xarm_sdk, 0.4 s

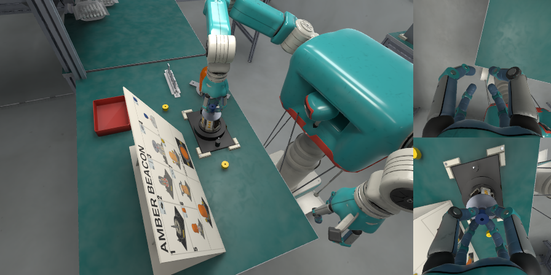R 463 -167 876, 0 -1 -100, -45 89 -1, 20, tips 0 -17 123, 17 0 122, 0 17 123, -17 0 123. L 400 289 931, -1 1 -100, 81 -58 -1, 36, tips 0 25 123, 25 0 123, 0 -25 123, -25 0 123. Camera 733 271 1398, -30 -51 -81, -90 42 7
right.set_servo_cartesian([463.4, -167.1, 876.4, -179.6, -0.2, -153.0])
right.set_gripper_position(136)
right.move_thumb(0.0, -16.9, 122.6)
right.move_index(16.8, 0.0, 122.5)
right.move_middle(0.0, 16.7, 123.0)
right.move_ring(-16.9, 0.0, 122.9)
left.set_servo_cartesian([400.4, 288.7, 931.2, -179.5, -0.1, 54.5])
left.set_gripper_position(244)
left.move_thumb(0.0, 24.8, 123.2)
left.move_index(24.7, 0.0, 122.9)
left.move_middle(0.0, -24.8, 123.4)
left.move_ring(-24.6, 0.0, 123.2)

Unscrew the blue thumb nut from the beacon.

right.set_servo_cartesian([463.0, -167.4, 877.0, -179.7, -0.3, -101.3])
right.set_gripper_position(35)
right.move_thumb(0.0, -12.8, 121.4)
right.move_index(11.7, 0.0, 120.4)
right.move_middle(0.0, 9.5, 119.9)
right.move_ring(-9.7, 0.0, 119.8)
left.set_servo_cartesian([400.3, 288.7, 931.2, -179.5, -0.1, 54.5])
left.set_gripper_position(242)
left.move_index(24.9, 0.0, 122.9)
left.move_middle(0.0, -24.7, 123.5)
left.move_ring(-24.8, 0.0, 123.3)
